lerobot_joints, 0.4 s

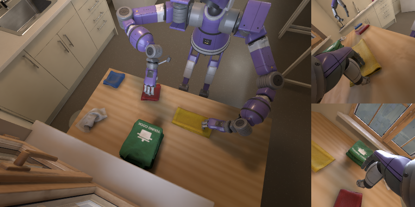R joints 120 66 -100 129 50 -64 68, 489 -193 1002, 9 1 -100, 99 11 9, 40, tips 15 19 124, 21 74 125, 4 74 125, -12 75 121. L joints 76 42 -57 68 107 -73 -81, 527 189 839, 0 -13 -99, 1 99 -13, 44, tips 15 -17 124, 21 -76 125, 4 -77 125, -13 -77 122. Torso joints 442. Base. Camera 908 73 1816, -37 -24 -90, -39 92 -8
{"right_j1.pos": 120.0, "right_j2.pos": 65.7, "right_j3.pos": -100.1, "right_j4.pos": 129.2, "right_j5.pos": 49.8, "right_j6.pos": -64.2, "right_j7.pos": 67.8, "right_grip.pos": 42, "right_thumb_x.pos": 15.3, "right_thumb_y.pos": 19.4, "right_thumb_z.pos": 124.0, "right_index_x.pos": 20.8, "right_index_y.pos": 74.3, "right_index_z.pos": 125.2, "right_middle_x.pos": 4.0, "right_middle_y.pos": 74.5, "right_middle_z.pos": 125.2, "right_ring_x.pos": -12.2, "right_ring_y.pos": 74.8, "right_ring_z.pos": 121.3, "left_j1.pos": 76.2, "left_j2.pos": 42.2, "left_j3.pos": -57.2, "left_j4.pos": 67.6, "left_j5.pos": 106.7, "left_j6.pos": -72.8, "left_j7.pos": -81.4, "left_grip.pos": 46, "left_thumb_x.pos": 15.3, "left_thumb_y.pos": -17.3, "left_thumb_z.pos": 124.4, "left_index_x.pos": 20.8, "left_index_y.pos": -76.4, "left_index_z.pos": 125.2, "left_middle_x.pos": 4.0, "left_middle_y.pos": -76.5, "left_middle_z.pos": 125.1, "left_ring_x.pos": -12.5, "left_ring_y.pos": -76.6, "left_ring_z.pos": 121.7, "t1.pos": 441.6, "forward.pos": 0.0, "left.pos": 0.0, "turn_left.pos": 0.0}

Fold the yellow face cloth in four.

{"right_j1.pos": 120.0, "right_j2.pos": 65.6, "right_j3.pos": -100.1, "right_j4.pos": 129.0, "right_j5.pos": 49.8, "right_j6.pos": -64.1, "right_j7.pos": 67.7, "right_grip.pos": 42, "right_thumb_x.pos": 15.5, "right_thumb_y.pos": 20.0, "right_thumb_z.pos": 124.1, "right_index_x.pos": 20.8, "right_index_y.pos": 74.4, "right_index_z.pos": 125.2, "right_middle_x.pos": 4.1, "right_middle_y.pos": 74.0, "right_middle_z.pos": 125.2, "right_ring_x.pos": -12.3, "right_ring_y.pos": 75.2, "right_ring_z.pos": 121.2, "left_j1.pos": 76.0, "left_j2.pos": 41.7, "left_j3.pos": -57.8, "left_j4.pos": 66.0, "left_j5.pos": 109.7, "left_j6.pos": -72.1, "left_j7.pos": -83.5, "left_grip.pos": 30, "left_thumb_x.pos": 15.3, "left_thumb_y.pos": -24.0, "left_thumb_z.pos": 124.5, "left_index_x.pos": 20.8, "left_index_y.pos": -67.5, "left_index_z.pos": 125.2, "left_middle_x.pos": 4.1, "left_middle_y.pos": -67.6, "left_middle_z.pos": 125.1, "left_ring_x.pos": -12.5, "left_ring_y.pos": -67.4, "left_ring_z.pos": 121.7, "t1.pos": 442.0, "forward.pos": 0.0, "left.pos": 0.0, "turn_left.pos": 0.0}
